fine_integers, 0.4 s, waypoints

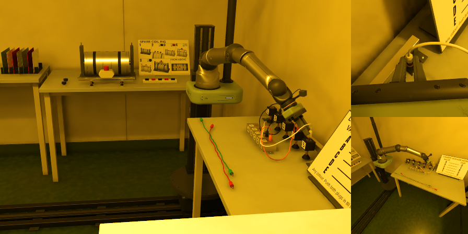R 855 260 947, 52 48 -71, 67 -74 0, 13. Base. Camera 2217 -485 1545, -93 12 -35, 12 99 2
85477,25951,94666,-24938,-9635,-10272,1266,0,0,0

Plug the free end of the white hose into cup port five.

85439,25908,92326,-24935,-9634,-10279,0,0,-9,0
